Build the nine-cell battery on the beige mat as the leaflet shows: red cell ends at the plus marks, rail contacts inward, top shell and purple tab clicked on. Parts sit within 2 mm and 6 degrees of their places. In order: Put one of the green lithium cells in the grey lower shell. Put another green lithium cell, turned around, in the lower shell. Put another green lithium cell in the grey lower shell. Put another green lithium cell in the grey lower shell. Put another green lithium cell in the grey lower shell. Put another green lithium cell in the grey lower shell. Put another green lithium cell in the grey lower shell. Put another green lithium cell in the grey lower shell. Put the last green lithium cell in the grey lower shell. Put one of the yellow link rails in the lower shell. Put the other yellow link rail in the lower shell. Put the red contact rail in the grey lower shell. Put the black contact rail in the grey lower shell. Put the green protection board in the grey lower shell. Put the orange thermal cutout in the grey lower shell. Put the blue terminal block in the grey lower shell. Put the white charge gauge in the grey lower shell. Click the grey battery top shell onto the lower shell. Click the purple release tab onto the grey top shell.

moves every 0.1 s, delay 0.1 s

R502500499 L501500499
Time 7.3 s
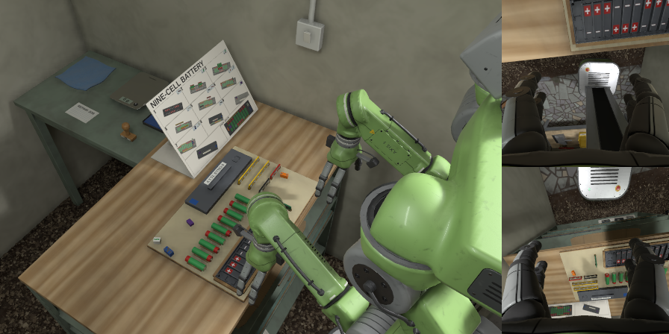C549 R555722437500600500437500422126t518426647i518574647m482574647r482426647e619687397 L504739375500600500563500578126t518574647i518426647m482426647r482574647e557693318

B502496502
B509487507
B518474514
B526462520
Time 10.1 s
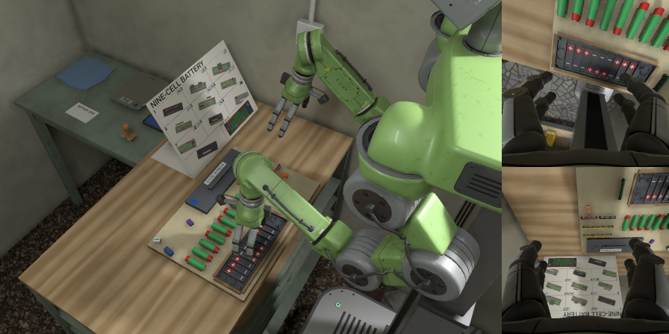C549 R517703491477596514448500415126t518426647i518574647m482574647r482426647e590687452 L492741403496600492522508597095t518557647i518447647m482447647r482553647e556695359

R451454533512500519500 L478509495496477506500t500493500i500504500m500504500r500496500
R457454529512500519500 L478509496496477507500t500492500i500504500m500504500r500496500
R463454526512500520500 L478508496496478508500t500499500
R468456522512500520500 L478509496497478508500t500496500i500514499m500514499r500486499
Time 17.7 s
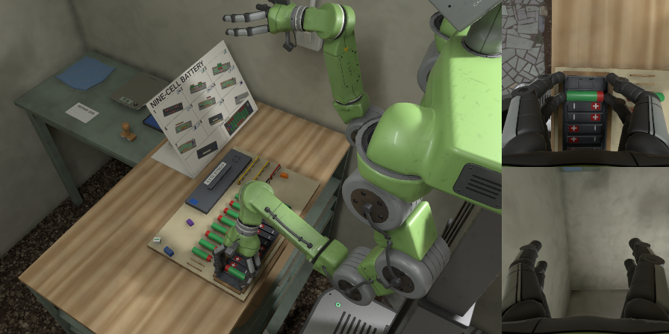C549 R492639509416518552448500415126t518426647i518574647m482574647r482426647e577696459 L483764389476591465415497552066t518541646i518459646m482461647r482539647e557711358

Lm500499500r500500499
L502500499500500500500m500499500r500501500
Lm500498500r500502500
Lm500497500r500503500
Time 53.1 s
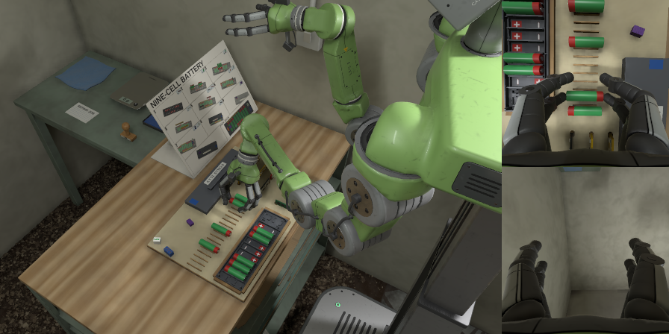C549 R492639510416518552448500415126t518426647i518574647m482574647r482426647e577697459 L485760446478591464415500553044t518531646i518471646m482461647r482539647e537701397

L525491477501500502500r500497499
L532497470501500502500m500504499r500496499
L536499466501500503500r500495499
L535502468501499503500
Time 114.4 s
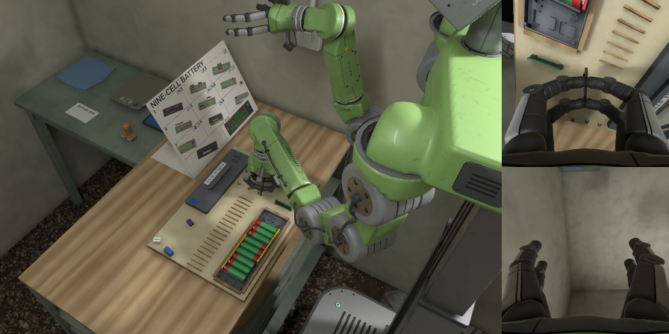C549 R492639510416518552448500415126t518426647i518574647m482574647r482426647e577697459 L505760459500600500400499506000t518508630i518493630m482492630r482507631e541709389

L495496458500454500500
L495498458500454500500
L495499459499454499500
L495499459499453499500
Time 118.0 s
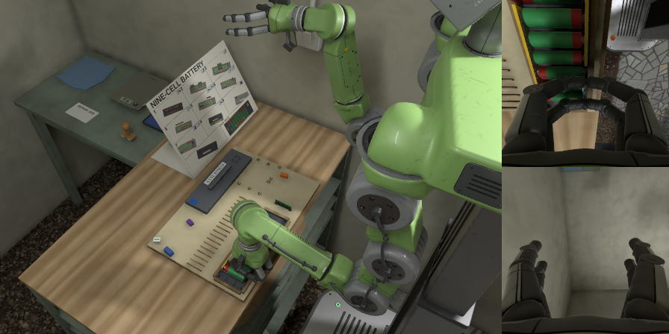C549 R492639510416518552448500415126t518426647i518574647m482574647r482426647e577697459 L495767392500600500585500447000t518508631i518493631m482493630r482508631e564719355

L502504499496500503500
L502504500497500502500
L503503501t500497497i500506497m500506496r500492496
L502504500502500499500t500499499i500502499m500503499r500497499
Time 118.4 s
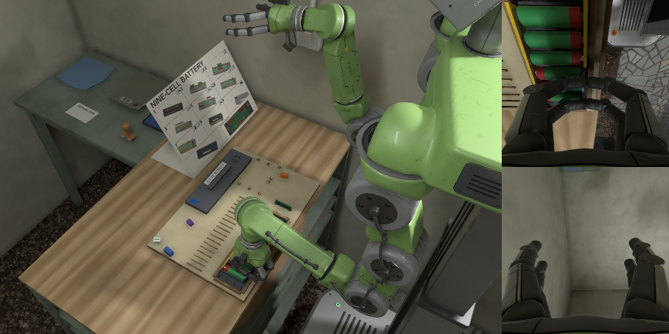C549 R492639509416518552448500415126t518426647i518574647m482574647r482426647e577697459 L495767392497600495585500447000t518508631i518493630m482493630r482508631e564719354

L500505499505500497500t500501500i500499500m500499500r500501500
L500505499t500501500i500498500
Lt500502500i500497500m500497500r500502501
Lt500503500i500497500m500497500r500502501
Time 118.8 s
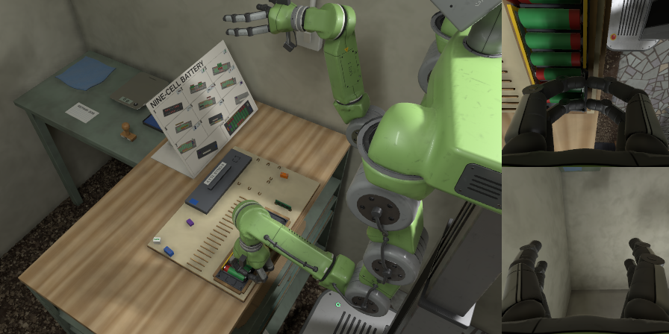C549 R492639509416518552448500415126t518426647i518574647m482574647r482426647e577697459 L495768392500600500585500447001t518509631i518492630m482492630r482509630e564719354

Lt500506500i500494500m500494500r500505500
Lt500506500i500494500m500493501r500506500
Lt500504500m500496501r500504500
Lm500498501
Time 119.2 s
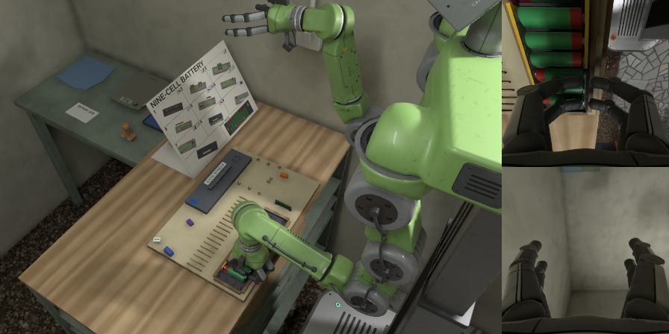C549 R492639509416518552448500415126t518426647i518574647m482574647r482426647e577697459 L495769392500600500585500447013t518515631i518486630m482485630r482515631e565719354

L503501499
hold
hold
Lt500499499
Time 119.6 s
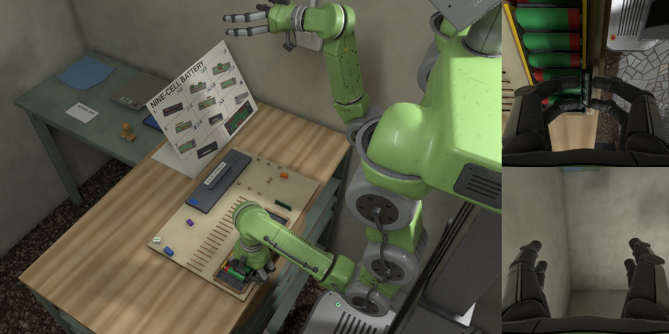C549 R492639509416518552448500415126t518426647i518574647m482574647r482426647e577697459 L496769392500600500585500447014t518516631i518485630m482485630r482515631e565719354

hold
L501501499501500501500
L501501499502500504500
L502501499503500507500
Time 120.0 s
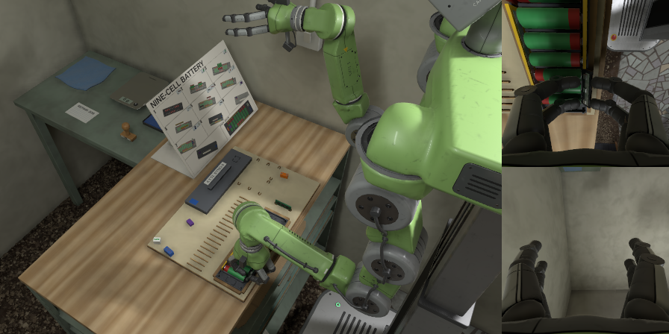C549 R492639509416518552448500415126t518426647i518574647m482574647r482426647e577697459 L495769392498600501585503447014t518515630i518485630m482485631r482515631e566719354

L502501499504500511500
L502501499506501514500
L503501499507501516500
L503501499507501517500
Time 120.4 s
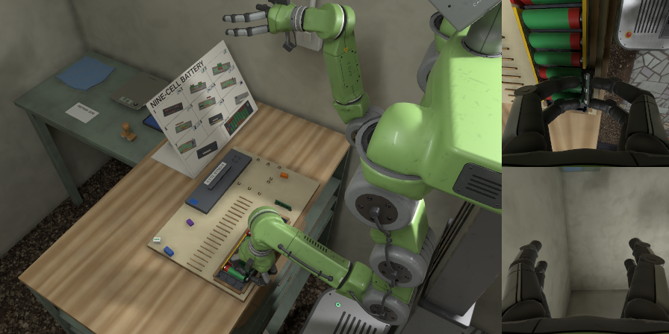C549 R492639509416518552448500415126t518426647i518574647m482574647r482426647e577697459 L495768392480598508582522447014t518515630i518485630m482485631r482516631e577717347

L502501499507501516500t500500501
L502501499506501514500
L501501499504500511500
L501501500502500507500t500501501
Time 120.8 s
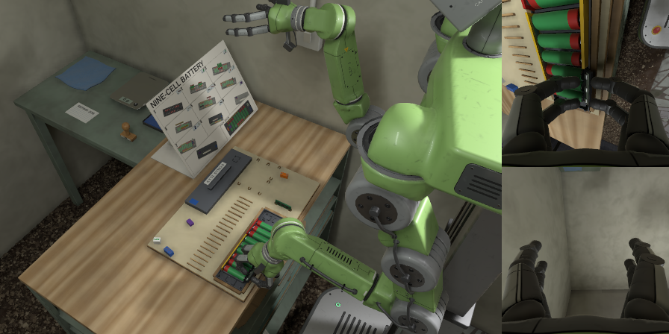C549 R492639509416518552448500415126t518426647i518574647m482574647r482426647e577697460 L496768392462591516576541449013t518515630i518485630m482485631r482515631e587712339

hold
hold
Lt500500501
hold
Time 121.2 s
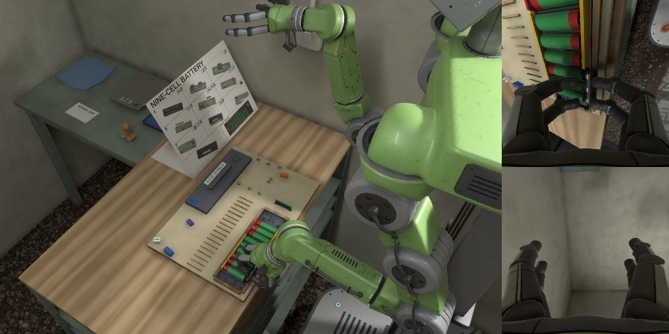C549 R492639509416518552448500415126t518426647i518574647m482574647r482426647e577697460 L496768392459590517574543449014t518515630i518485630m482485631r482515631e588712338

hold
hold
Lt500500501
L500502499500500500500
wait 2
L501502499501500501500
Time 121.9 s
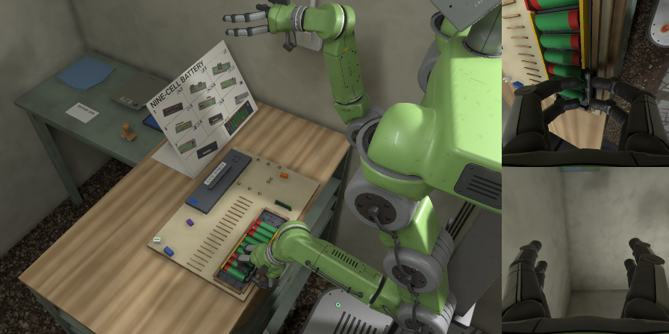C549 R492639509416518552448500415126t518426647i518574647m482574647r482426647e577697460 L496768392459590517574543449014t518515630i518485630m482485631r482515631e588712338

L502502498502500502500t500500502
L503503497504500503500
L503504496505500505500t500500501i500502500m500503500r500497500
L503504497506500506500t500498498i500502499m500503499r500497499
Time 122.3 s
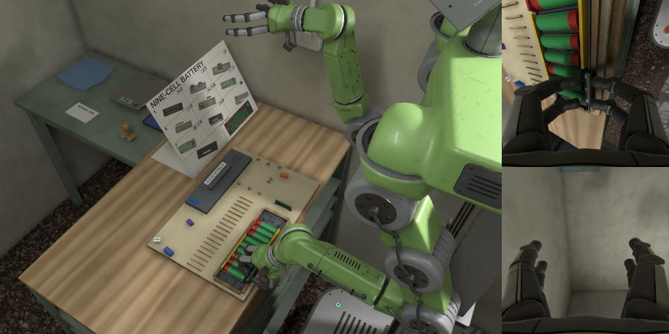C549 R492639509416518552448500415126t518426647i518574647m482574647r482426647e577697460 L496768392457588521573548451014t518515632i518485630m482485631r482515631e593710337

L503503498506501506500t500495497i500505498m500506498r500494498
L502503498505500504500t500495497i500506497m500506497r500494497
L501502498503500503500t500499501i500501501m500500501r500500501
L501502499502500502500t500500501i500500501m500500501r500500501
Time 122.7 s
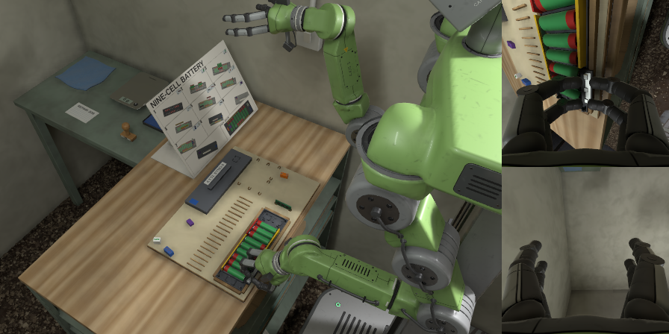C549 R492639509416518552448500415126t518426647i518574647m482574647r482426647e577697460 L496769391451583527569556455005t518511629i518490628m482491629r482509629e597707338

Lt500501501i500498502m500497502r500503502
hold
hold
hold
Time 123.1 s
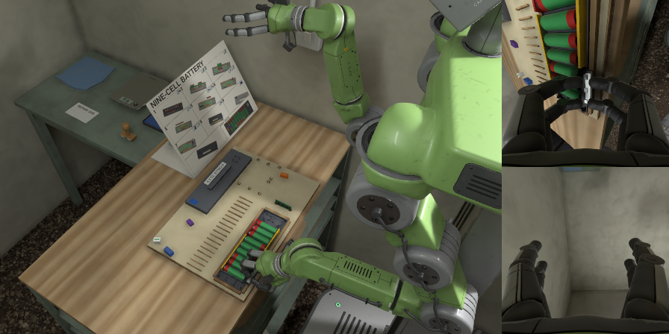C549 R492639509416518552448500415126t518426647i518574647m482574647r482426647e577697460 L496769391450582528569557455007t518512630i518489630m482488630r482512630e598707338

hold
hold
L500501499
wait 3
L502500498500500501500
L502499497499500502500t500503500i500497500m500497500r500503500
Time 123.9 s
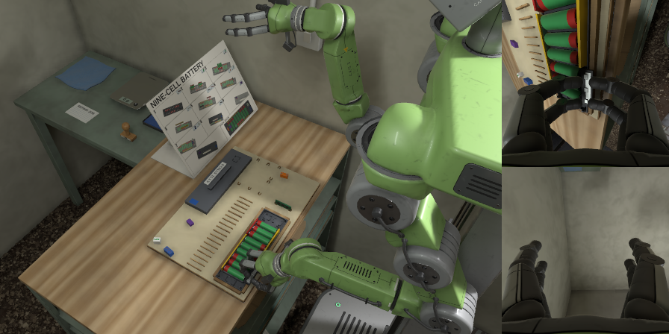C549 R492639509416518552448500415126t518426647i518574647m482574647r482426647e577697460 L496769391450582528568557455007t518512630i518489630m482488630r482512630e598707338

L502499497499500502500i500496500
L502500497500500502500m500497500
L503502497500500502500
L503504498500500502500
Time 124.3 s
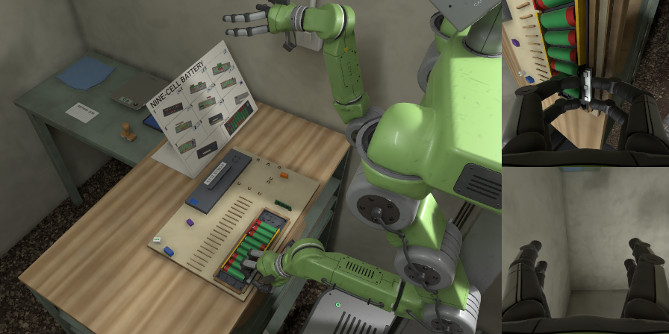C549 R492639509416518552448500415126t518426647i518574647m482574647r482426647e577697460 L496768390447581527567559455013t518515630i518485630m482486630r482515631e599706336

L502506499
L501506499
L500505499
L499504500
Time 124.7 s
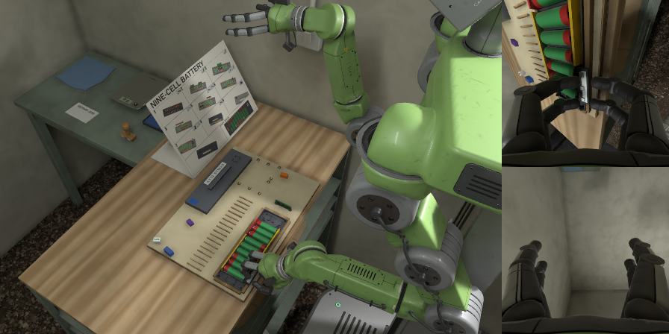C549 R492639509416518552448500415126t518426647i518574647m482574647r482426647e577697460 L497770390447580527566560455014t518515630i518485630m482485631r482515631e599706336

hold
hold
hold
L501501500
L500501500
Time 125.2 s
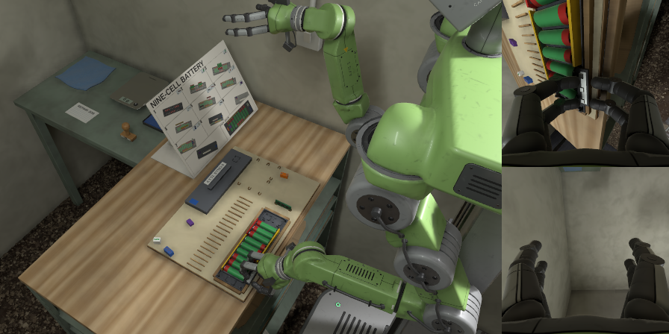C549 R492639509416518552448500415126t518426647i518574647m482574647r482426647e577697460 L496771390446580527566560455014t518515630i518485630m482485631r482515631e599706336

L499501500
L498500500
L499500501
L499500500
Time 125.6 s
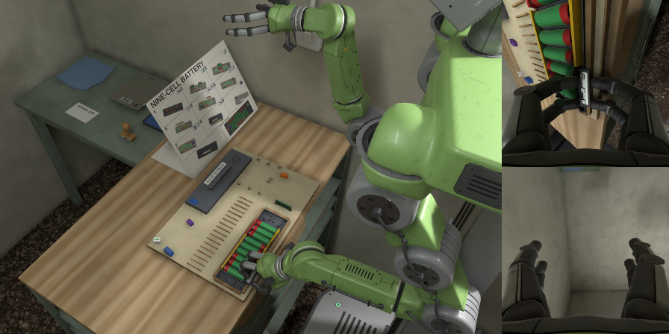C549 R492639509416518552448500415126t518426647i518574647m482574647r482426647e577697460 L495771391447580527566560455014t518515630i518485630m482485631r482515631e598706337

L500499500i500500501
L500497500t500500501
L500496500
L500497500
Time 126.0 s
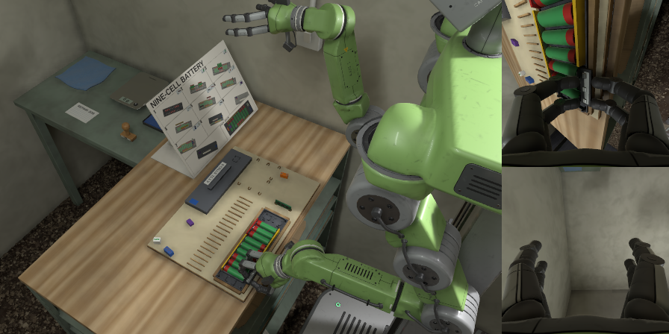C549 R492639509416518552448500415126t518426647i518574647m482574647r482426647e577697460 L495770391447580527566560455015t518516631i518485631m482485631r482516631e598706337

L500497500
L500497500t500499499
L500498500r500499500
L500499499
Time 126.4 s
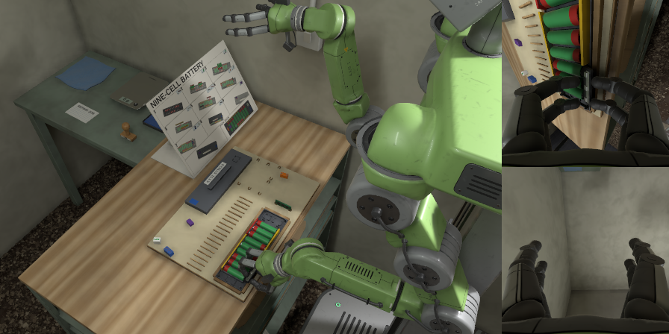C549 R492639509416518552448500415126t518426647i518574647m482574647r482426647e577697460 L495768391446580527566560455014t518515631i518485631m482485631r482515631e598706336

hold
hold
hold
hold
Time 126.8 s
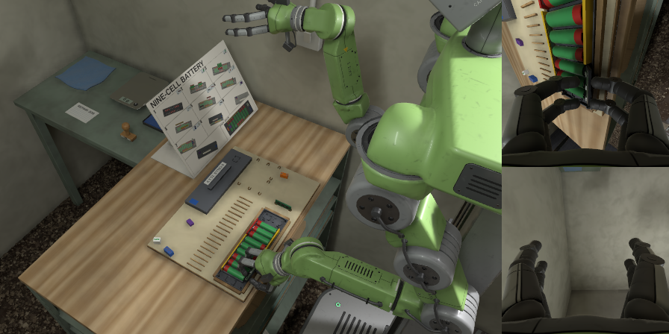C549 R492639510416518552448500415126t518426647i518574647m482574647r482426647e577697460 L495767391446580527566560455014t518515630i518485631m482485631r482515631e598706337

Lt500495500i500505500m500505500r500495500
hold
Li500505500m500505500r500495500
Lt500497500i500506500m500505500r500495500
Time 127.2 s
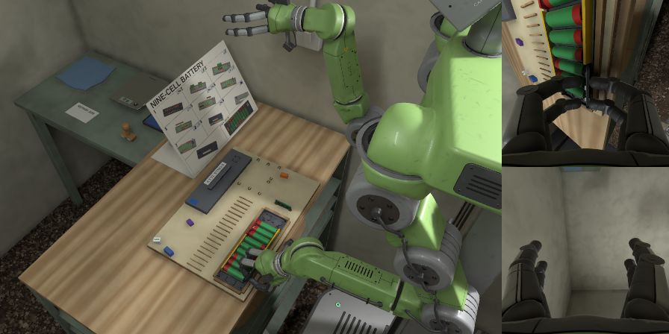C549 R492639509416518552448500415126t518426647i518574647m482574647r482426647e577697460 L495767391446580527566560455006t518511630i518489631m482489631r482511631e598706337

Lt500497500i500505500m500505500r500495500
Lt500497500i500506500m500505500r500495500
Lt500501500i500501499m500501499r500499499
Lt500499498i500504497m500504497r500496497
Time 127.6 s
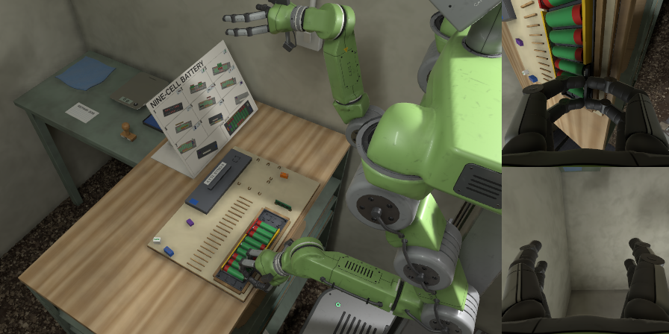C549 R492639509416518552448500415126t518426647i518574647m482574647r482426647e577697460 L495767391446580527566560455000t518508631i518493632m482492632r482508632e598706337

Lt500498498i500505496m500505496r500494496
Lt500497498
Lr500494496
L502502499t500497498i500505497m500506497r500493496
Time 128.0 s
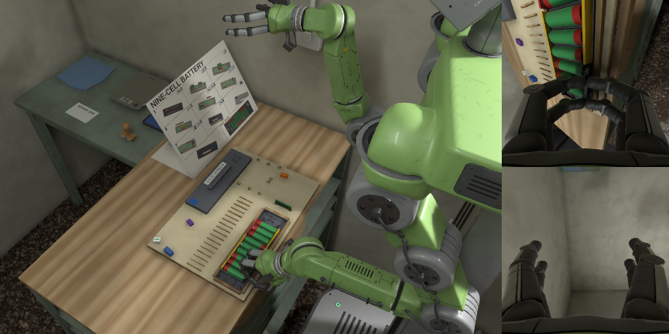C549 R492639509416518552448500415126t518426647i518574647m482574647r482426647e577697460 L495767391446580527566560455000t518509630i518494630m482492630r482508631e598706337

Li500506497r500492495
L503503498t500496498i500507496m500507496r500491495
hold
L503503498
